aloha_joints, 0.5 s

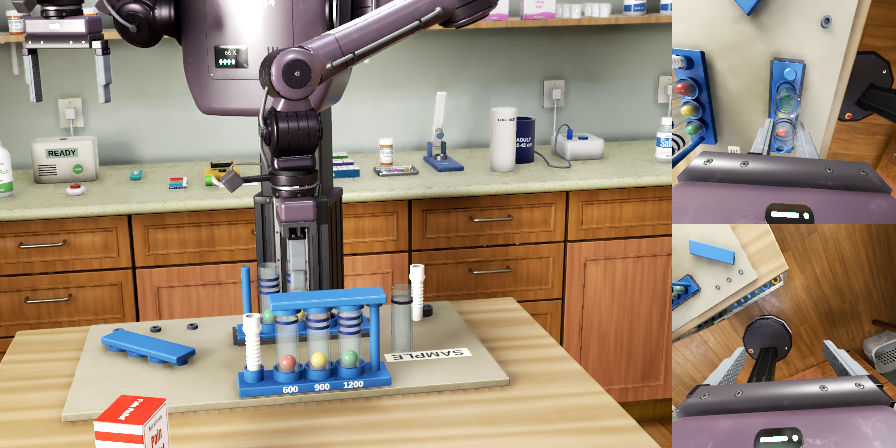R joints -21 139 43 123 -69 42 160, 393 -206 337, 0 0 -100, 0 -100 0, 110. L joints 101 38 -118 96 -68 6 81, 497 193 97, 0 0 -100, -92 -40 0, 29. Torso joints 792. Base. Camera 1679 588 498, -93 -26 -25, -27 96 -2
[1.755, 0.659, -2.053, 1.670, -1.186, 0.106, 1.408, 0.26, -0.374, 2.433, 0.756, 2.153, -1.205, 0.735, 2.788, 1.00, 0.792, 0.000, 0.000, 0.000]

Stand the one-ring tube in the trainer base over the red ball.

[1.748, 0.655, -2.054, 1.665, -1.182, 0.103, 1.407, 0.43, -0.374, 2.433, 0.756, 2.153, -1.205, 0.735, 2.788, 1.00, 0.792, 0.000, 0.000, 0.000]
